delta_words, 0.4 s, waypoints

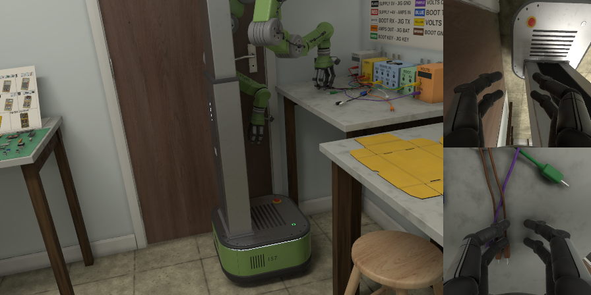R 454 437 1888, 0 100 1, -79 1 -61, 22, tips 19 -19 146, 18 19 146, -18 19 146, -18 -24 147. L 95 705 1959, -24 97 -5, 19 0 -98, 50, tips 18 33 146, 18 -33 146, -18 -33 146, -18 33 146. Base. Camera 1305, -4 35 94, 99 10 0

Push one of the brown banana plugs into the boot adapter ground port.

R left 2 down 4 away 12 tipaway 0 open 1t500500500i500500500m500500500r500502501 L right 0 tipaway 0 open 1t500500500i500500501m500500501r500500501 B500500500
